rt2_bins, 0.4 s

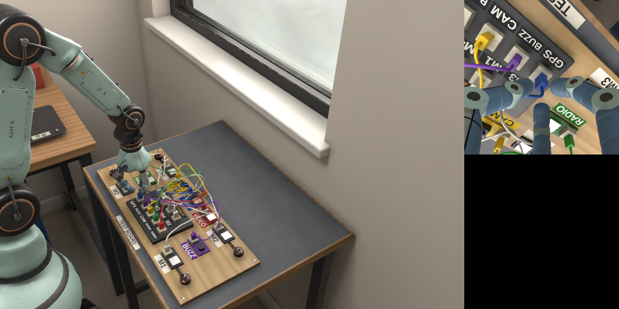R 303 -48 76, 0 0 -100, 19 98 0, 21, tips 0 -19 147, 16 9 147, -16 10 147. Base. Camera -310 -828 934, 64 46 -61, 59 -81 0

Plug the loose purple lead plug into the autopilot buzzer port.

0 128 128 125 128 128 126 235 128 133 128 123 125 129 132 125 128 128 128 128
